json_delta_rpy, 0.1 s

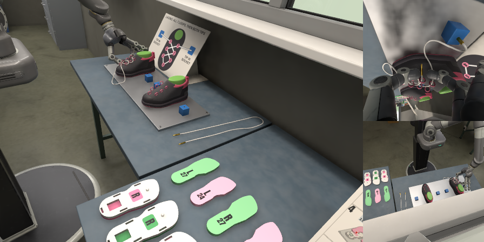R 604 120 70, 23 -53 -82, 97 5 23, 13, tips 0 -19 158, 30 125 157, 0 17 160, -30 122 160. Base. Camera 50 -923 532, 56 59 -58, 76 -64 9

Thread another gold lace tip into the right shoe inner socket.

{"arm": {"position": {"x": -0.7, "y": -1.5, "z": 1.5}, "rotation": {"roll": 2.4, "pitch": -5.0, "yaw": -2.7}, "grip": 0.10}}
